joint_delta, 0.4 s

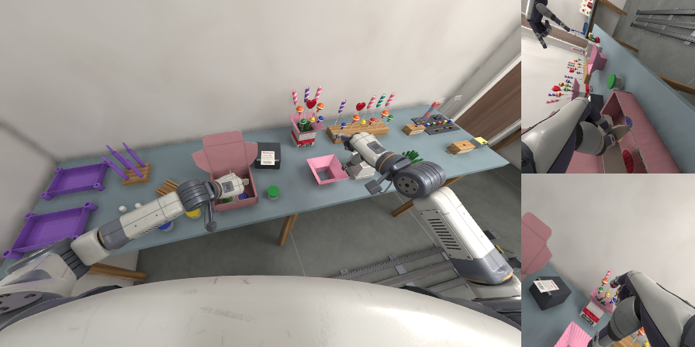R joints -6 49 3 126 52 -35 1, 521 -260 246, 55 26 -80, 72 35 61, 72, tips 15 -12 123, 16 105 124, 6 44 74, -10 40 66, -21 39 60. L joints 23 45 -55 120 24 -48 -15, 472 106 76, 50 12 -86, -31 95 -5, 0, tips 16 -37 125, 17 -50 125, 6 -45 63, -10 -43 56, -22 -42 51. Torso joints 767. Base. Head 0 54. Camera 123 0 668, 59 0 -81, 0 -100 0

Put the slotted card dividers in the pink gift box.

R500500500500500500500499t500500500i500500500m501499501r499500500l500500500 L476486491457472544494500t502487496i501506497m500500500r500501500l501501501 B500500500 E501500
